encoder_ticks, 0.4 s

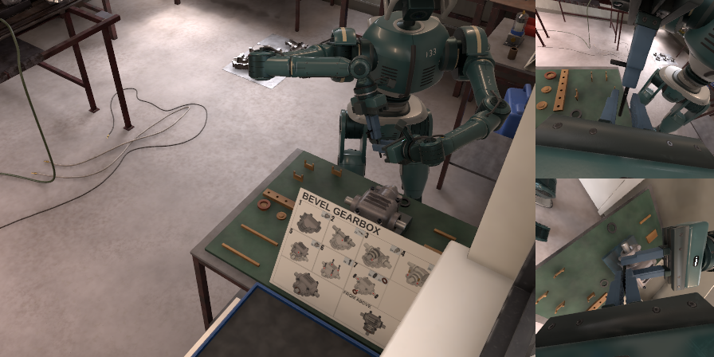R joints 113 58 -89 134 -88 76 -45, 385 -139 1131, 41 26 -87, 72 50 48, 5. L joints 86 -1 -81 52 -38 95 -87, 406 -126 1104, -72 -49 -49, -57 82 0, 22. Torso joints 429. Base. Camera 1645 -454 2157, -72 -1 -69, 0 100 -1
3328,2703,1038,3572,1046,2909,1533,5,3025,2036,1127,2645,1616,3125,1057,22,429,0,0,2048

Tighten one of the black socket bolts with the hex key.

3333,2624,1004,3417,1119,2964,1480,0,3085,2033,1132,2552,1608,3216,1035,22,426,0,0,2048
